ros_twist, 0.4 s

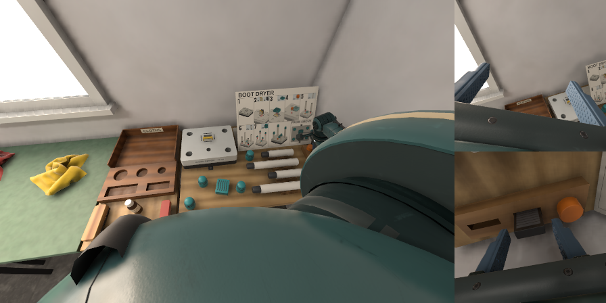R 259 -659 845, -15 -30 -94, 88 -48 1, 60. L 424 144 1419, 80 -57 -18, -59 -71 -38, 110. Base. Head -32 50. Camera 95 -40 1419, 54 -33 -77, -52 -85 0

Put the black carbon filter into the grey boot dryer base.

right_twist: {linear: {x: -0.001, y: 0.000, z: -0.001}, angular: {x: 0.00, y: 0.00, z: 0.00}}
right_gripper: {position: 0.036}
left_twist: {linear: {x: 0.000, y: 0.000, z: 0.000}, angular: {x: 0.00, y: 0.00, z: 0.00}}
left_gripper: {position: 0.110}
cmd_vel: {linear: {x: 0.000, y: 0.000}, angular: {z: 0.000}}
head: {pan: 0.00, tilt: 0.00}
